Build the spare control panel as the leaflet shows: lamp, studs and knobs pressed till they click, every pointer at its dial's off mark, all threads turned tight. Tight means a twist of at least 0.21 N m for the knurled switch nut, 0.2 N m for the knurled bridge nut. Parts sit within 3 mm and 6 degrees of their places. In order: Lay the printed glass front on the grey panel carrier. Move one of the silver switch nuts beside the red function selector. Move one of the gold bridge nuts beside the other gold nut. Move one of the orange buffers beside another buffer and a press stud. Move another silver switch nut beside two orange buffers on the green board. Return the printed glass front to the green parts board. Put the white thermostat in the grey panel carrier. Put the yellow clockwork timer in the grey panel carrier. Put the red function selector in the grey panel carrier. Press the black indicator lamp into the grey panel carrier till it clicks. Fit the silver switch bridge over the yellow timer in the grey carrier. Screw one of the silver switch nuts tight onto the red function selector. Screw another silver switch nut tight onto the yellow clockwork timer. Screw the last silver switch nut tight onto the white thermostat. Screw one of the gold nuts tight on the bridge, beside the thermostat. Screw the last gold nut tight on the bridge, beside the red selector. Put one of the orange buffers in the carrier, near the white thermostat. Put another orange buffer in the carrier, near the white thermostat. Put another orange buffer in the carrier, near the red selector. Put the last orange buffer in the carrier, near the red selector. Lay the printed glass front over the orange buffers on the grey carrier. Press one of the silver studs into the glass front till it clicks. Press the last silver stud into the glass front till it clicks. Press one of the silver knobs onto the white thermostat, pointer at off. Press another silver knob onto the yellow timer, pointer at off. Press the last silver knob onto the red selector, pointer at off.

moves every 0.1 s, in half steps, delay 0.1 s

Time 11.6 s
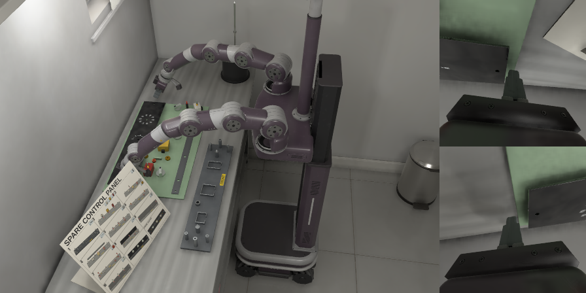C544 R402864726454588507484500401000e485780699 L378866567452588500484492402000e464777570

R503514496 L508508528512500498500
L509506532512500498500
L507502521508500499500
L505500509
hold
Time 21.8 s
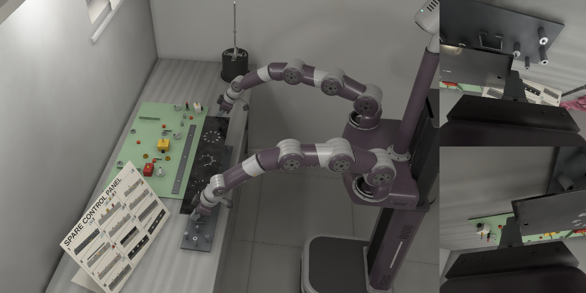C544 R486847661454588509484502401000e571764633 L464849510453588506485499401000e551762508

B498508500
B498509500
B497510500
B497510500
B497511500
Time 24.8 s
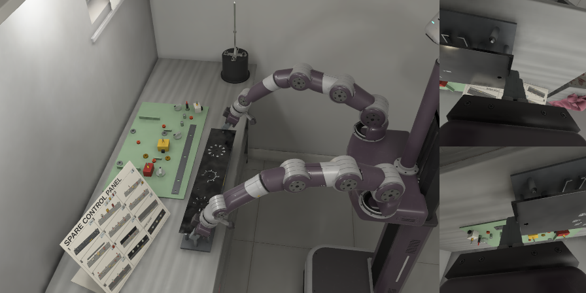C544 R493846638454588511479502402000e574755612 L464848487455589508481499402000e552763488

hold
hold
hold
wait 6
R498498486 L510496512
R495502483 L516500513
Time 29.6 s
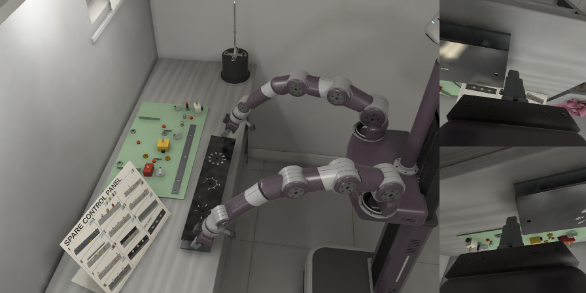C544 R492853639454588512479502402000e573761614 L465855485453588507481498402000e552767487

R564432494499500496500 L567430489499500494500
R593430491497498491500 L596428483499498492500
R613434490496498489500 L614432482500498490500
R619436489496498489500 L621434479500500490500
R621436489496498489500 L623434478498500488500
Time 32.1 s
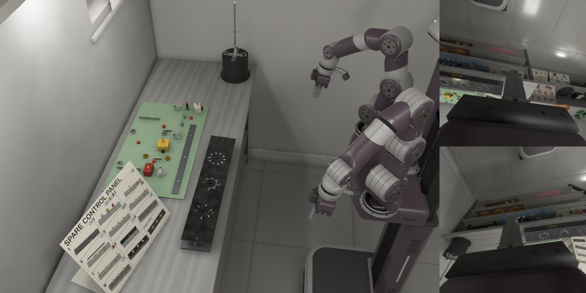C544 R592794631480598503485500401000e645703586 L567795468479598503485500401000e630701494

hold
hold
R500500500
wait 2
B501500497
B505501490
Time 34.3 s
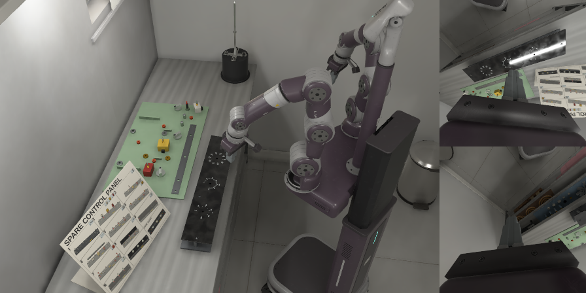C544 R617795658486598515428500431000e631703590 L497795544486598515428500431000e562701528

B521505456
B515504468
B510502479
B504501490
B502503492
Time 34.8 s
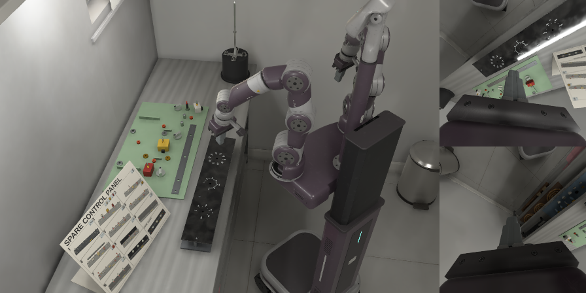C544 R624795661488598517419500441000e629703591 L490795563488598517420500441000e554701537

B503507486
B507511474
R494498499500500500500 B510516462
R494500502 B512520451
B514524441
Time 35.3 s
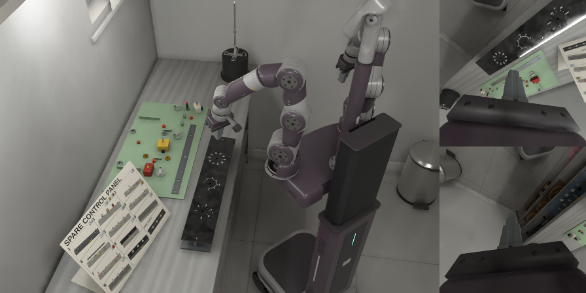C544 R628795657489598518414500448000e626703587 L486795572489598518415500448000e545701541

B517527433
B519529427
B520531423
B521532420
B522533418
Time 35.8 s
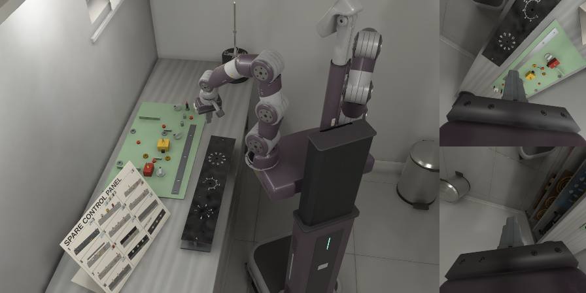C544 R635795647494598520404500472000e616703580 L477795600494598520404500471000e526701556

B522533418
B520532421
B519530425
L503498499 B518528431
B516525438
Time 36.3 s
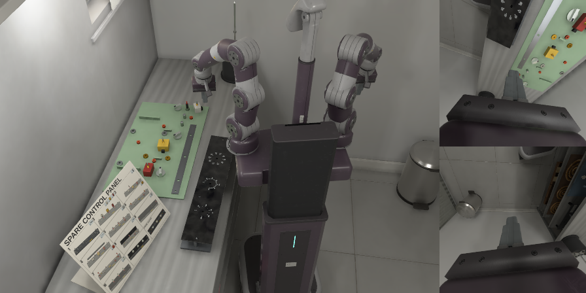C544 R641795634500598521400500500000e603703575 L475795633500598521400500499000e511701577

B514522446
B511518456
B508513467
B505508479
B502504490
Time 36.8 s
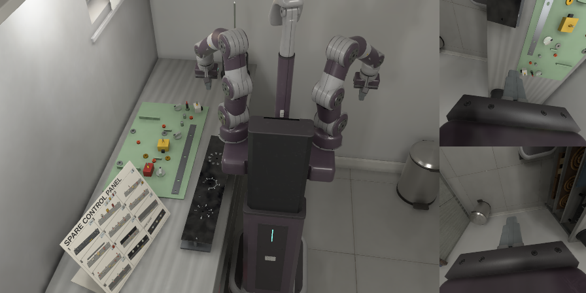C544 R642795626504598520401500516000e597703573 L479795653503598521401500516000e505701589

hold
hold
hold
hold
hold
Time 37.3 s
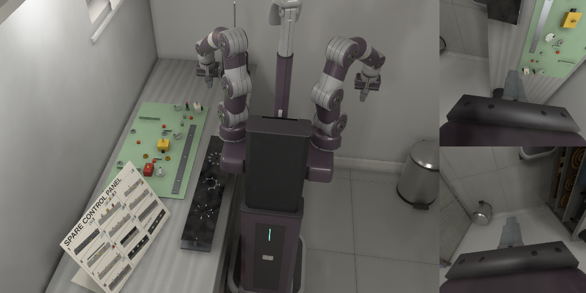C544 R643795625504598521401500517000e597703573 L480795653503598521401500517000e505701589

L469518491498504500540
L436536479496510501540
L409552471496514501540
L396560467495516503511
L388564464493516503500
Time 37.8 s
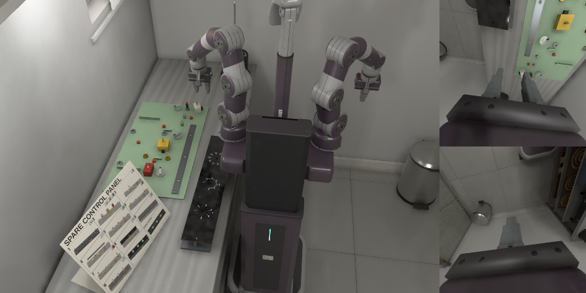C544 R643795625503598521401500517000e597703573 L466803649505598518403501524042e496703599

L386566461493516505500
L386566461493516505500
L386564461493516507500
L386564461493516507500
L386564461493516507500
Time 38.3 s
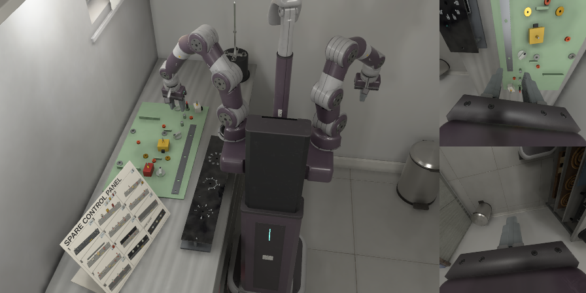C544 R642795625503598521401500517000e597703573 L437820639506599512408501538042e471712609

L387566459493516505500
L387564459493516505500
L386564461493518507500
L386564461493518509500
L386564461493516507500
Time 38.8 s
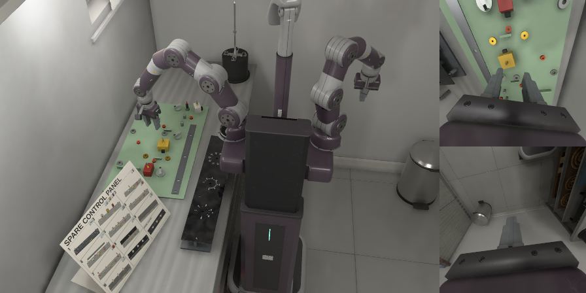C544 R642795625503598521401500517000e597703573 L408837629505600506415501552042e448730610

L386562461495516507500
L388562462495516507500
L392562464495516507500
L415556472495514507500
L442546480497508508500
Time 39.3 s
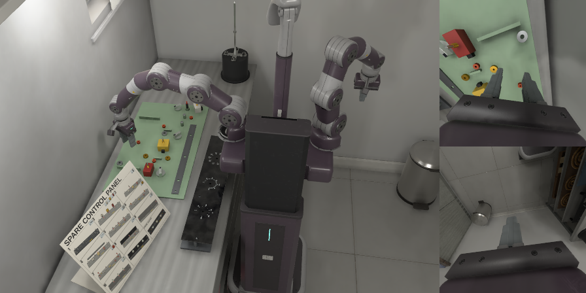C544 R642795625503598521401500517000e597703573 L380854619503600501423502564042e431756607

L471526490499504506500
hold
hold
hold
hold
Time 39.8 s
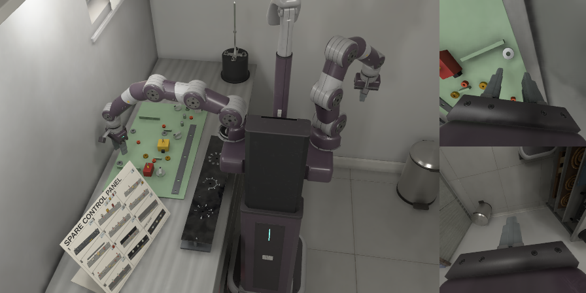C544 R642795625504598520401500517000e597703573 L374859618500600500425500566042e430760606

L500498500
hold
L499494490500498500500
L496490469500494500500
L496492459
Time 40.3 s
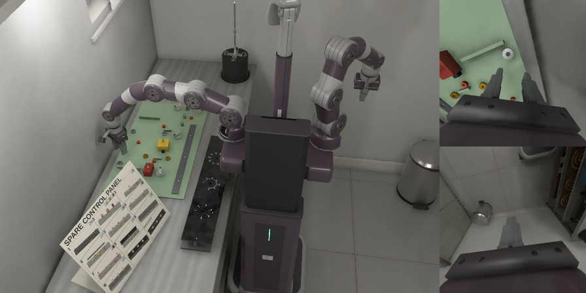C544 R642795625504598520401500517000e597703573 L374858616500600500424500565042e429760605

L495502465500496502500
L497508477
L499504490498498500500
hold
hold
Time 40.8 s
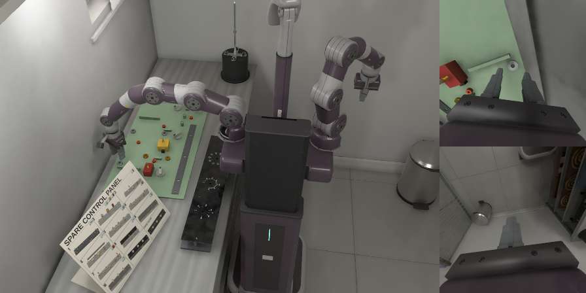C544 R642795625504598520401500517000e597703573 L373859610500600500422500563042e429761602

hold
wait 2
L504498503
hold
L504498503
hold
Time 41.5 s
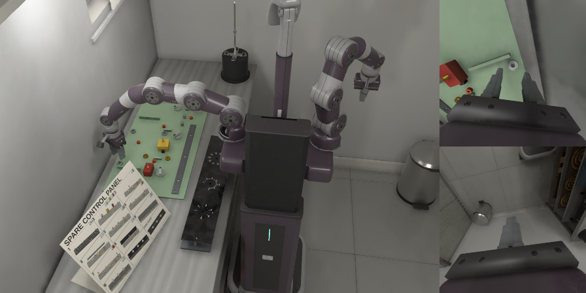C544 R642795625504598520401500517000e597703573 L373859610500600500422500563042e429760602

hold
hold
L502522498
L502546498
L502552498
L500542500502500502500
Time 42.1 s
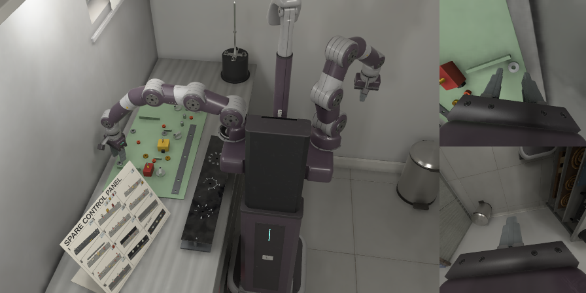C544 R642795625504598520401500517000e597703573 L373865610501600500422501563042e428766602

L502528500
L502514500
hold
hold
L502498500500500500479
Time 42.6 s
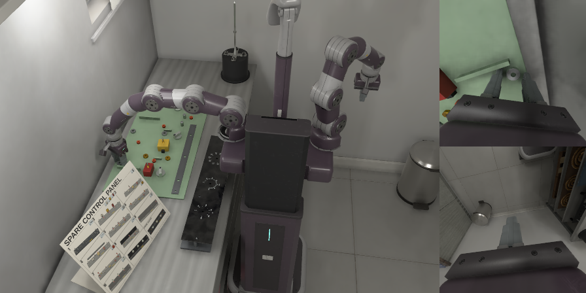C544 R642795625504598520401500517000e597703573 L373871610500600500422500563042e427769602

hold
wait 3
L502498498500500500494
hold
hold
hold
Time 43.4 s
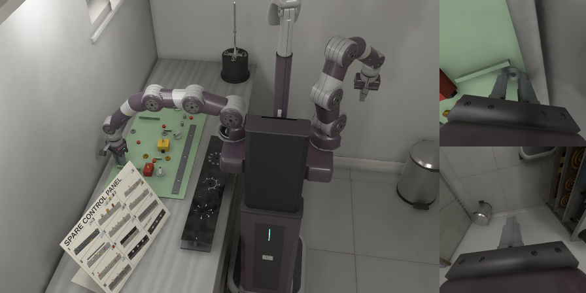C544 R642795625504598520401500517000e597703573 L373871610500600500422500563025e427769602

L502486500
L506472499
L518456484500498500500
L538448463500494500500
Re498500500 L560462436500490500500e517420464
L579484416500488498500e521430455
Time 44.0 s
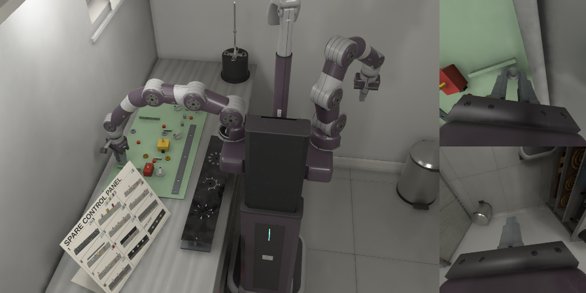C544 R642795625504598520401500517000e597703573 L378862605499600501420499561025e430755598

L588498408498488498500e522446447
L590502408498486498500e524456445
Re500500500 L588508410498486498500e520466442
L581520417498488498500
L552538447498492500500
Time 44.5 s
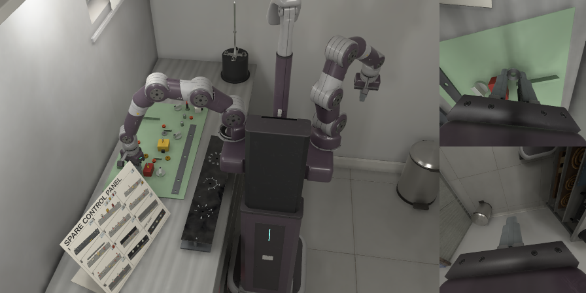C544 R642795625504598520401500517000e597703573 L400863582500600501414499551025e436745583

L521550479
L505538497
L502514500
hold
hold
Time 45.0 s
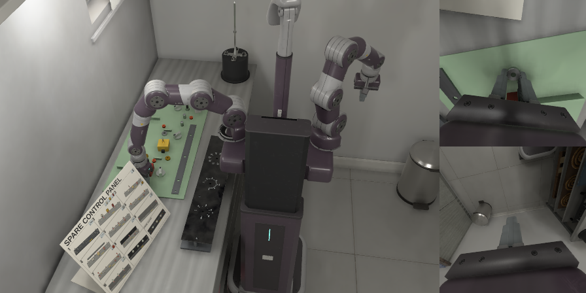C544 R642795625504598520401500517000e597703573 L405871577499600500413500549025e434749581

L504502501500500498515
hold
L502500500500500500500
hold
L502498500
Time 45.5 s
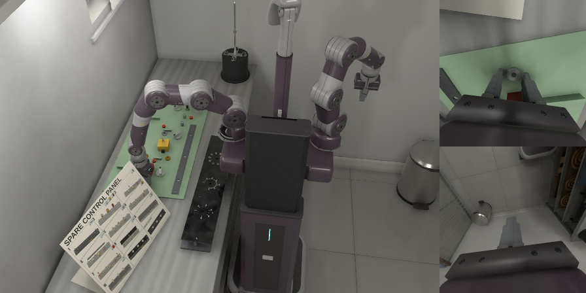C544 R642795625504598520401500517000e597703573 L405871577500600500413500549040e434750581

L502488500
L502472500
L502436502
L500406512500502500500
L499408548500516498500
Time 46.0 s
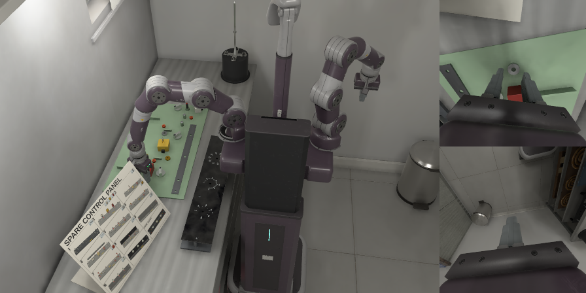C544 R642795625504598521401500517000e597703573 L405859578500600500413500549040e438740582

L497434591500534498500
L492466622500544498500
L490488636500548498500
L492502640502550500500
L493512630502550500500
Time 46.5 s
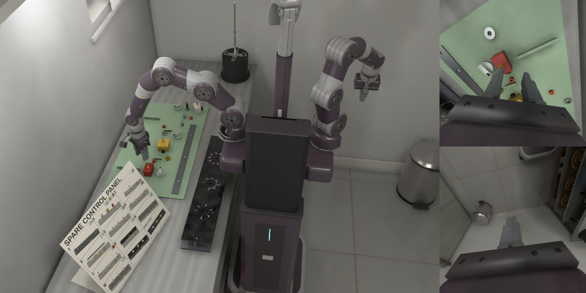C544 R642795625504598520401500517000e596703573 L402851607500600499436501577040e441736601

L498534587502532500500
L500554540502514500500
L500542512
L502516502
hold
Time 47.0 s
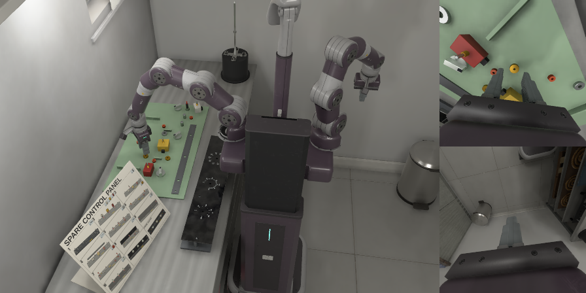C544 R642795625504598520401500517000e597703573 L401860618501600500449500586040e438743609

hold
hold
hold
hold
hold
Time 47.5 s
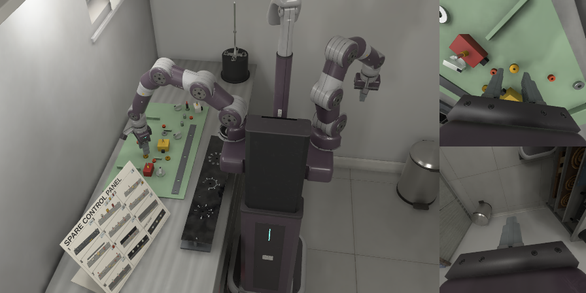C544 R642795625504598520401500517000e597703573 L402860618500600500448500586040e438743609

L499520504
L499542506
L499548506
L499538504
L502524500
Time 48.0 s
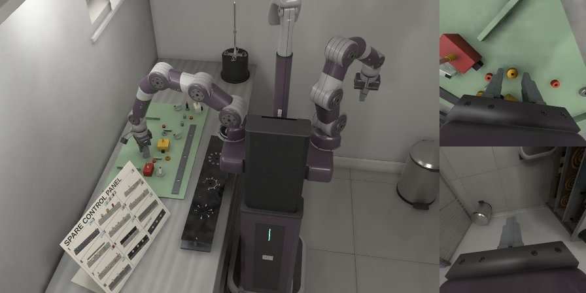C544 R642795625504598520401500517000e597703573 L401869620501600500449500586040e435751610

L502512498
L502504498
hold
hold
L502498500500498500478
hold
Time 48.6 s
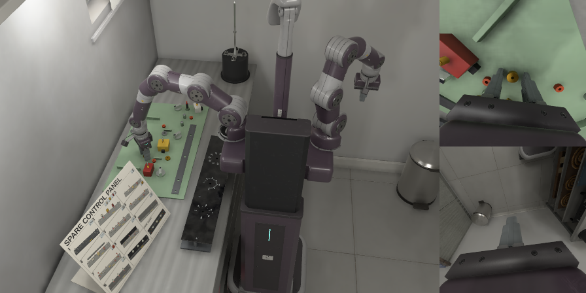C544 R642795625504598520401500517000e597703573 L401870619500600500448500586040e435752610

hold
hold
hold
L500498500500500502493
hold
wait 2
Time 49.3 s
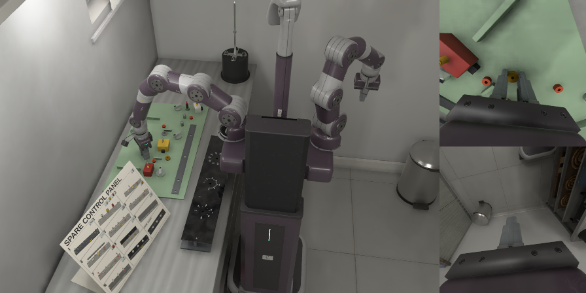C544 R642795625504598520401500517000e597703573 L401870619500600500448500585023e435752610

L502486500
L507474497
L527470484500496500500
L551476469500492498500
L571484456500486498500
L584494448500484500500
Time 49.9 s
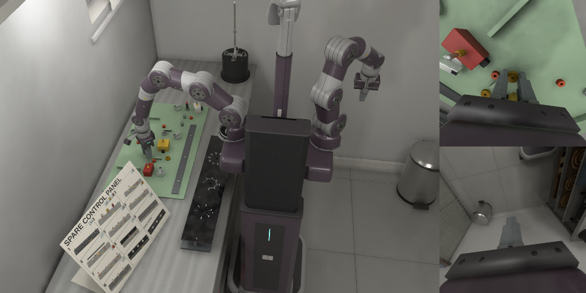C544 R642795625504598520401500517000e597703573 L408865615500600500444499583023e439744607

L591502442500482500500
L587506446500484498500
L558522464498488498500
L527534484
L508528497
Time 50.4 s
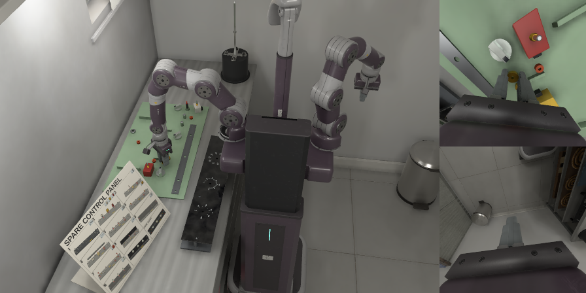C544 R642795625504598521401500517000e597703573 L427868604500600500434500575023e440743602

hold
hold
hold
L502500500500500500514
hold
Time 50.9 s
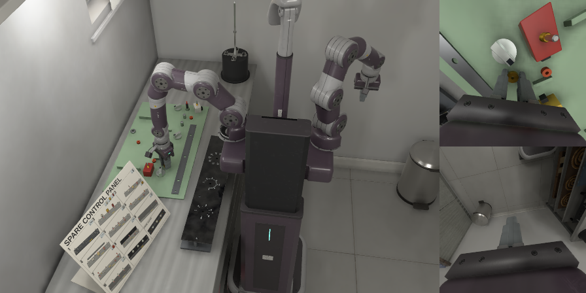C544 R642795625504598520401500517000e597703573 L427870603500600500434500575023e440744602

hold
hold
L500492500
L500482500
L488472514500502502500
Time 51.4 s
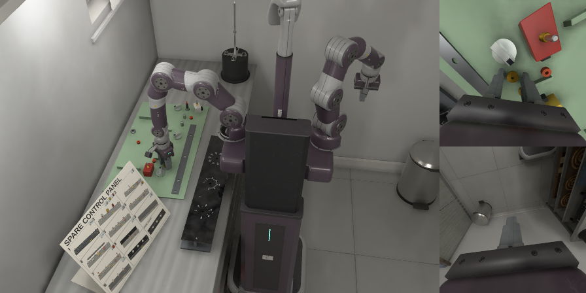C544 R642795625504598520401500517000e597703573 L427869603500600500434500575037e440743602

L466464540500506502500
L444466565500508500495
L427472584500510498500
L418478593502512500500
L415478597502512500500
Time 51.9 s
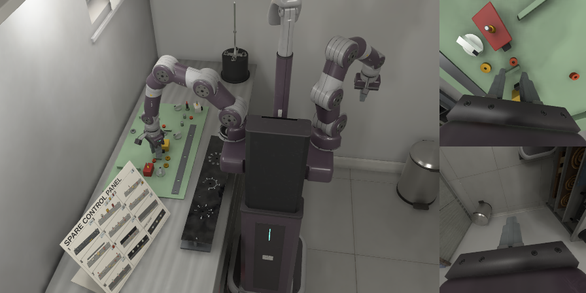C544 R642795625504598520401500517000e597703573 L412862620500600500440500580032e441741611

L416478595502512500500
L416476595502512500500
L427484582502510502500
L447496561502508502500
L471504536
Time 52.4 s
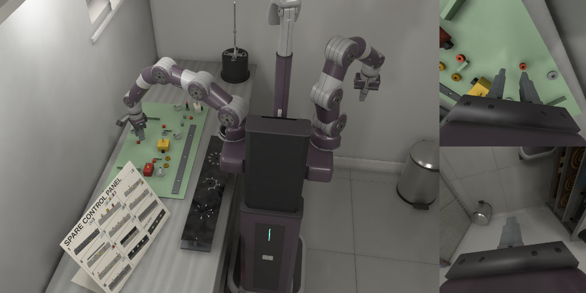C544 R642795625504598520401500517000e597703573 L392858642500600500448500585032e438752621

L488504514
L498500502
hold
hold
hold
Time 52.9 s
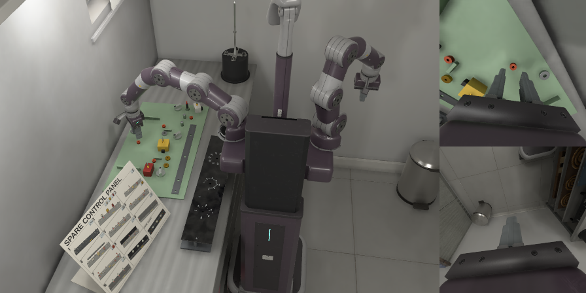C544 R642795625504598520401500517000e597703573 L390859644500600500448499585032e437754622

hold
hold
L498522498
L496544497498502500500
L496552497
L498544500500500500500
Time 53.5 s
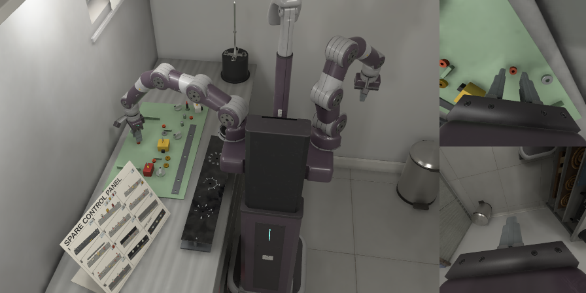C544 R642795625504598520401500517000e597703573 L389866643500600499449501586032e435761623

L500528498
L502514498
hold
hold
hold
